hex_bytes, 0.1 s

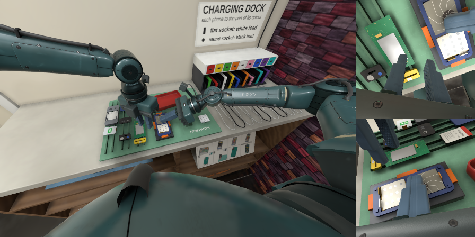R -60 355 323, -89 45 -11, -13 -1 99, 0. L -119 332 280, 1 100 0, 93 -1 -38, 26. Base. Head -15 47. Camera 395, 0 73 68, 100 0 0

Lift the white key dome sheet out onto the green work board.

7F07FE801800800800FFF81A8587FB8027FA9BBE48800800800800800
